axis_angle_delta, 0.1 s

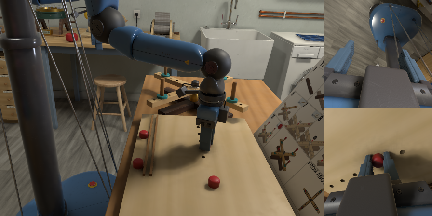R 326 -497 40, 0 0 -100, -71 -71 0, 24. L 165 205 176, 0 0 -100, 0 -100 0, 94. Base. Camera -48 -1035 438, 36 83 -42, 92 -39 3

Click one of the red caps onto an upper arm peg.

right position: 0.4 0.5 1.4; rotation: 0.01 0.01 1.00 0.5; gripper: 0.0
left position: 0.0 0.0 0.0
base: 0.0 0.0 0.0
